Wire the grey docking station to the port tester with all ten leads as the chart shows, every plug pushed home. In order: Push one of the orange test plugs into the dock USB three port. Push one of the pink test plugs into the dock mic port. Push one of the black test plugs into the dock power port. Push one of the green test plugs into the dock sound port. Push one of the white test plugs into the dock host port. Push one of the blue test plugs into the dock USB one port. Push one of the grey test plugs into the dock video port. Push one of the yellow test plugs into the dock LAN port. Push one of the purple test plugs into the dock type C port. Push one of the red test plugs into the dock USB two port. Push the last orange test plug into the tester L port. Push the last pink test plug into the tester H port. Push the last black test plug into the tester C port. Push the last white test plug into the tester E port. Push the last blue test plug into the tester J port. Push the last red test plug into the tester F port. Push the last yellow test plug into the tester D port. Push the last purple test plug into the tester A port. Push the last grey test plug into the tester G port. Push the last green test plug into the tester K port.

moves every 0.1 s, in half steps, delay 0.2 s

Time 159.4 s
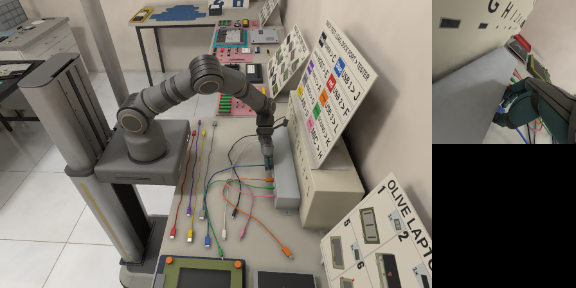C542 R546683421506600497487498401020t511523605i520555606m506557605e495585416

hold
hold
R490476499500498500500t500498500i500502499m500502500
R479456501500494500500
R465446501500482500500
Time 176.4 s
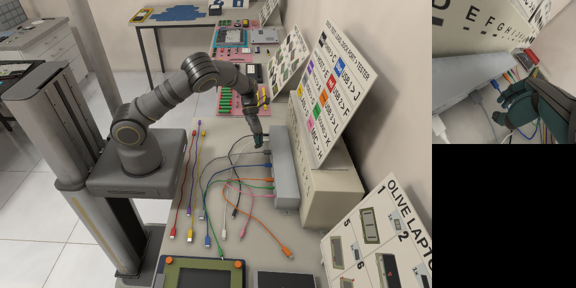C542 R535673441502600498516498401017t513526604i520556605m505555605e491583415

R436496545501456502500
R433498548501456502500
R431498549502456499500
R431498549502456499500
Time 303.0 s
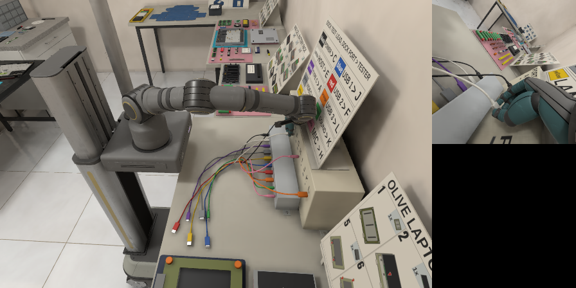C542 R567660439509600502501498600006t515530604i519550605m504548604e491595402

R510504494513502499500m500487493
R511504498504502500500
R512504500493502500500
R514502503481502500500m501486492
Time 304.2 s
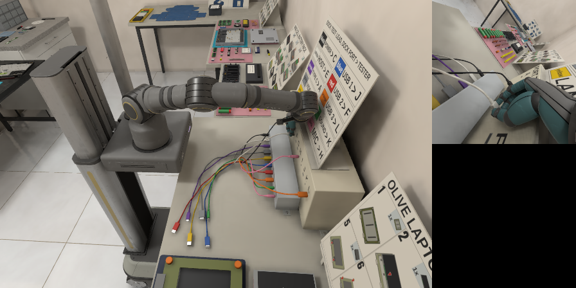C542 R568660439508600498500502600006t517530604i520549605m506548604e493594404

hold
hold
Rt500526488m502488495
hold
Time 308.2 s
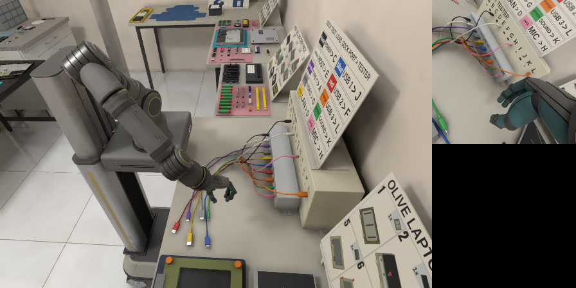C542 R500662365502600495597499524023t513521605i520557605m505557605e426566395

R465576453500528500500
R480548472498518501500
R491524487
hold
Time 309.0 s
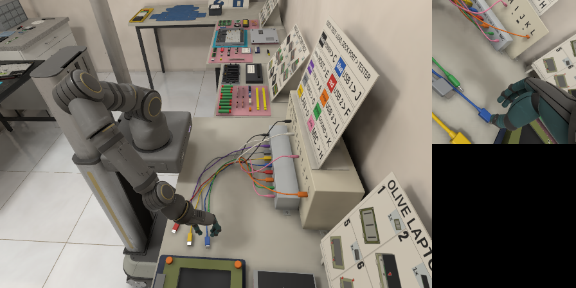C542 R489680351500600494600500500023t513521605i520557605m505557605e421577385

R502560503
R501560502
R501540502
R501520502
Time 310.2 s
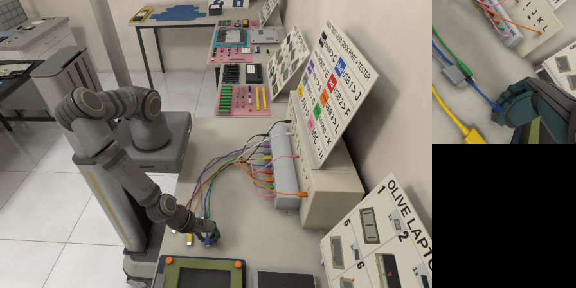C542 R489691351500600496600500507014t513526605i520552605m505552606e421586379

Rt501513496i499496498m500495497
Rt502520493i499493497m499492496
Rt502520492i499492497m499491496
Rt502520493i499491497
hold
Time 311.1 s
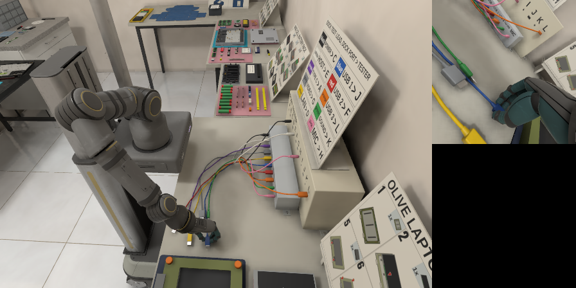C542 R489691351500600496600500507011t513528604i520551605m505551605e421586379

R513420513500498500500
R521430522500488500500
R530442533500476500500
R546452546500464500500
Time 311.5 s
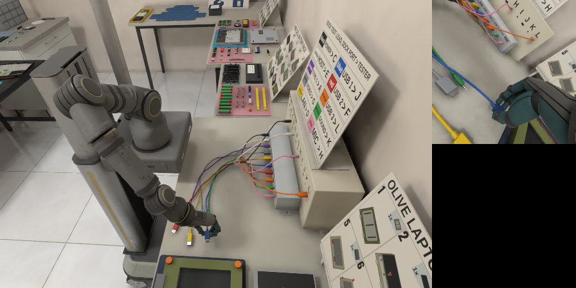C542 R490681352501600495600500507011t513528605i520551605m505551605e422578384

R558456558500458500500
R564458566500456500500
R566458569500454500500
R569458570500454500500
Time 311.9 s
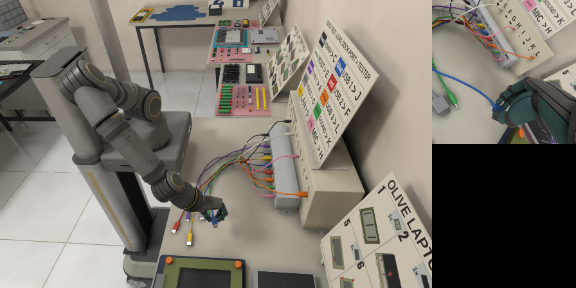C542 R497671359501600495597500524011t513528605i520551605m505551605e425572388

R568458568501454502500
R568458568503454501500
R566458569502454499500
R566458569502456499500
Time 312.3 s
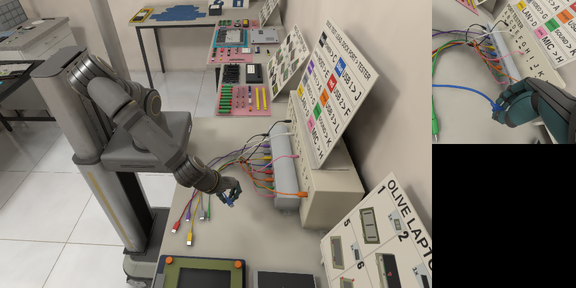C542 R508664371502600495587500549011t513528605i520551605m505551605e432570389

R565458568500456500500
R557464559500462500500
R545472545500470500500
R526484526
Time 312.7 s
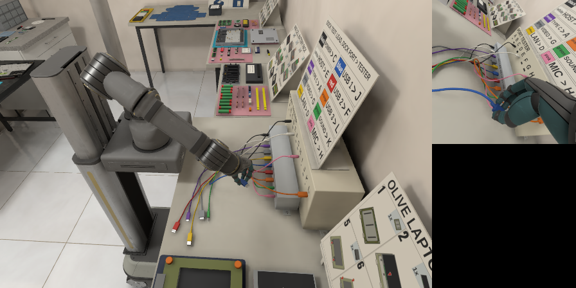C542 R519657383503600497571500571011t513528605i520551605m505551605e440569389

hold
hold
hold
B500499500
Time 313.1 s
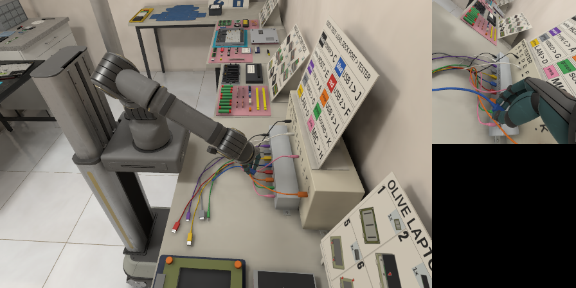C542 R525653389504600497561500580011t513528605i520551605m505551605e444570389

B500491500
B500477500
R501500494 B500461501
B501449501
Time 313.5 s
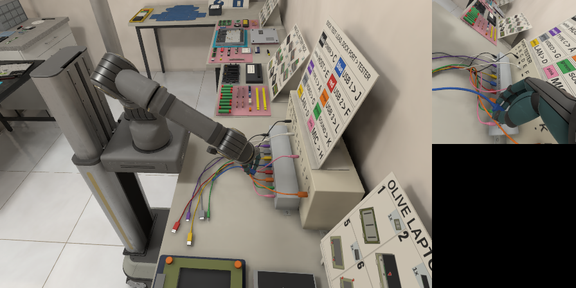C542 R525653387504600497561500580011t513528605i520551605m505551605e444570387

B501443501
B501443501
B500449501
B500459501
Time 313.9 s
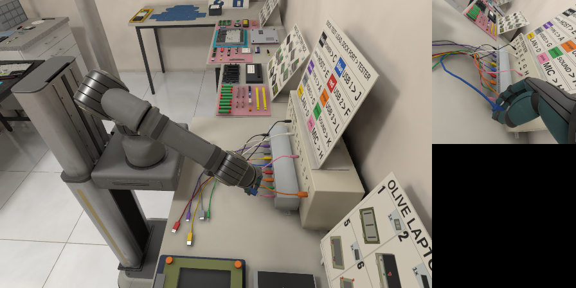C542 R524653366504600497561500580011t513528605i520551605m505551605e443570369

B500474501
hold
hold
hold
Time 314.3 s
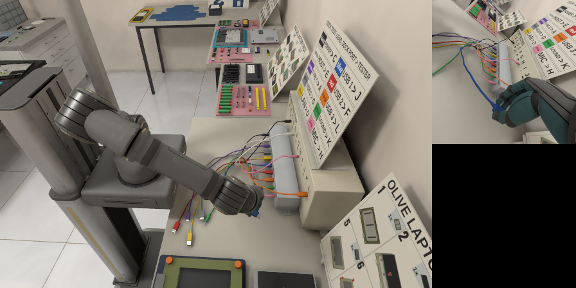C542 R523654351504600498560500580011t513528605i520551605m505551605e442570351

Rt501519493i498490496
hold
hold
hold
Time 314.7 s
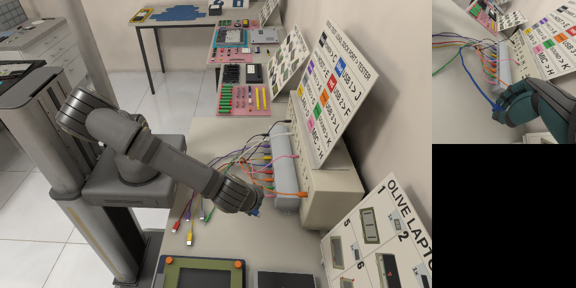C542 R523653352504600497560500580011t513528604i520551605m505551605e442570351

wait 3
R516500521500490500500
R534502545500480500500
R556502576500468500500
R570504595500460500500
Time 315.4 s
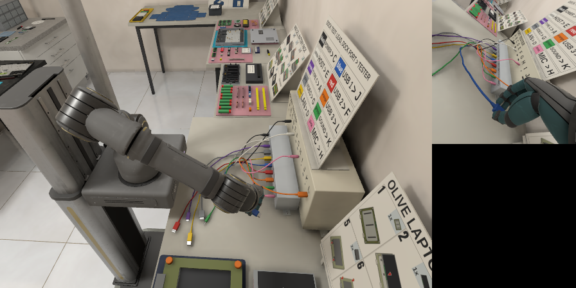C542 R523653352504600497559500580011t513528604i520551605m505551605e442570351

R578504607500456500500
R581504612500454500500
R580504610500454500500
R580504606499454498500
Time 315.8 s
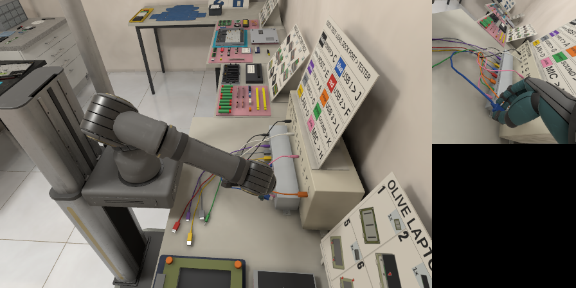C542 R534654367504600498541500591011t513528604i520551605m505551605e454574350

R572510587501462497500
R566516562501472497500
R561524532
R558528513500494500500
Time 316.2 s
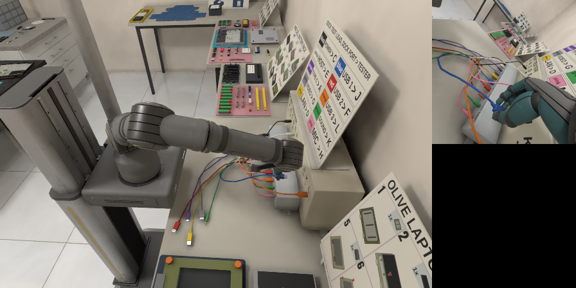C542 R547655385504600499515500599011t512528604i520551605m505551605e471581354

R540524503
hold
hold
hold
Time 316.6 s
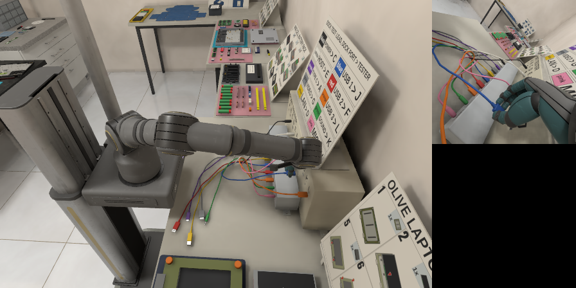C542 R557659389504600500508500600011t512528604i520551605m505551605e482590358

hold
hold
R506498498503486501500
R511498495504474502500
R515500498505474504500
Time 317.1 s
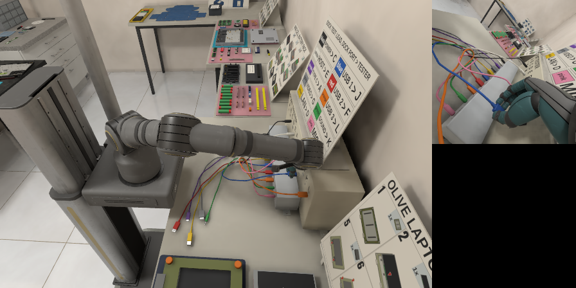C542 R558660389505600500508500600011t512528604i520551605m505551605e482591358

R515500498
R513500499
R512500497
R508500495499502498500
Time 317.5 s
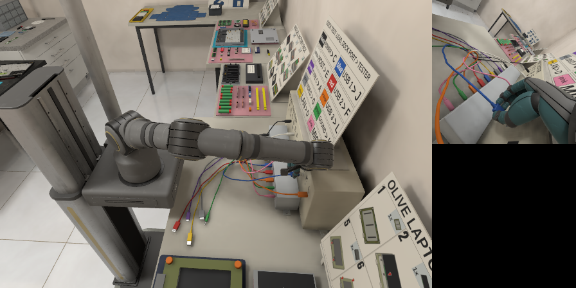C542 R560660389503600503496498600011t512528604i520551605m505551605e487596360

R506500491499504498500
R506500494501508497500
R507500500501512497500
R509500504501512497500
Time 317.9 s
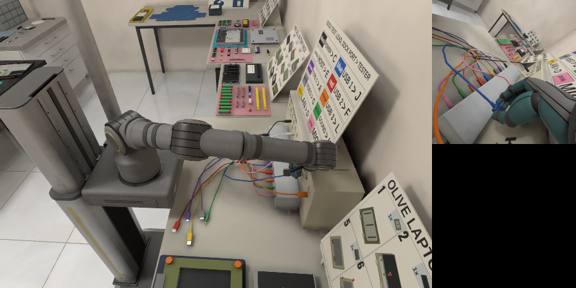C542 R561660389503600502496498600011t513528604i520551605m505551605e488597361

R511502502501512497500
R512502500
hold
R507500500499502498500
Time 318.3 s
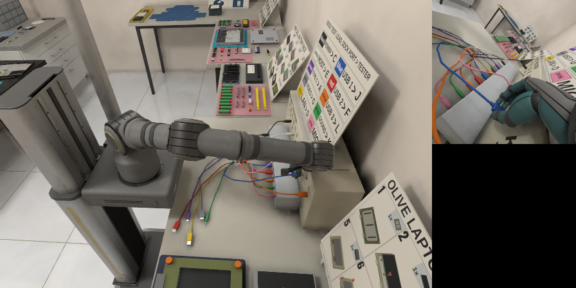C542 R561660389504600502502498600011t514528605i520551605m505552605e487596360

R507500500
hold
R508500497t499522491i498489496m500488495
R511500498501500497500t500527487i497486494m499486493
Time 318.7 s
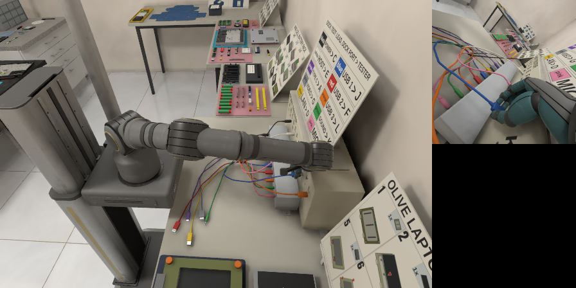C542 R562660389504600502503498600011t515528605i520551605m505551605e486596360

R513500499501498497500t500528487
R513500499
Rm499485493
hold
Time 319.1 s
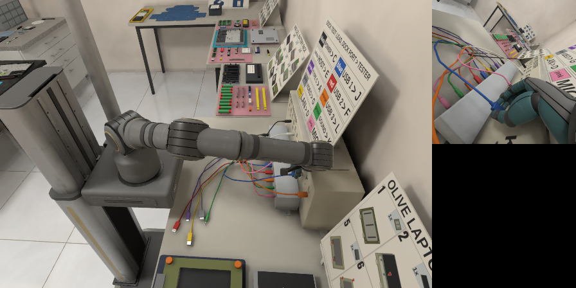C542 R562660389505600502502498600010t515528604i519551605m505551605e486596360

Rt501528486i499486495
hold
hold
R506500498
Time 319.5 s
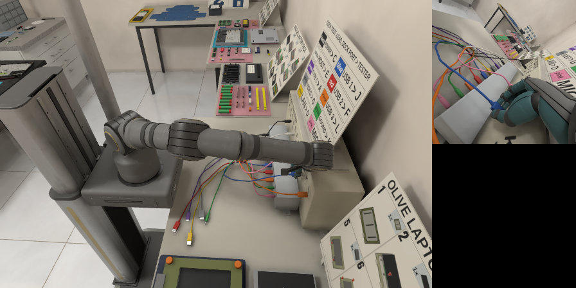C542 R562660389505600502501498600010t516529604i519551605m505551605e487596360

R497500499500504500500
R491498501500506500500
R484498501499506503500t499526487
R479498504499506503500
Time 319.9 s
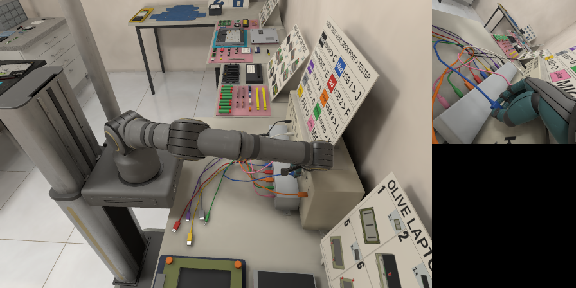C542 R562660389505600502502498600010t517529604i520552605m504552606e486596360

R478498502
R485498502501504502500
hold
R497500499
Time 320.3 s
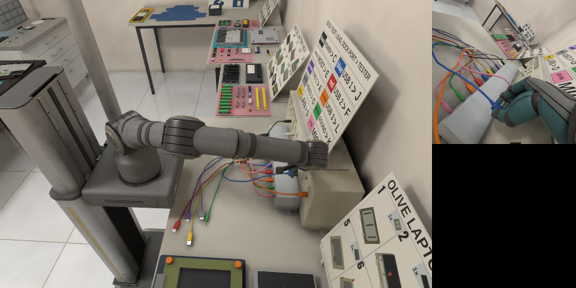C542 R559660389504600502505498600010t516529604i520552605m504551605e484592358

hold
hold
Ri498484494
hold
R502498499500494500500t499524489i498485494m500487493
